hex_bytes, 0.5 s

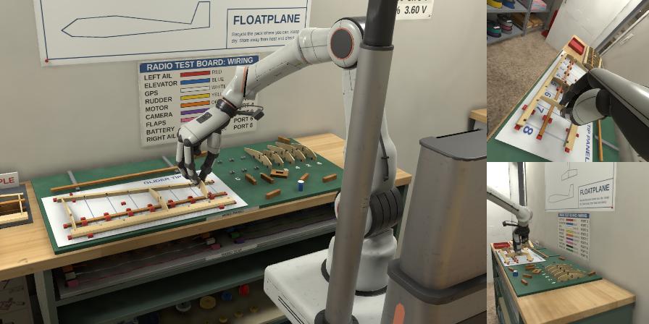R -103 592 1256, -6 100 -2, -89 -6 -45, 0, tips 21 55 177, 34 76 178, 9 76 178, -14 59 84, -31 58 76. Camera 669, 2 40 92, 100 -4 0

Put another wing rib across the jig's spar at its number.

8157F484D85D7F878BFFF800800800800800800800800800800800800800800800
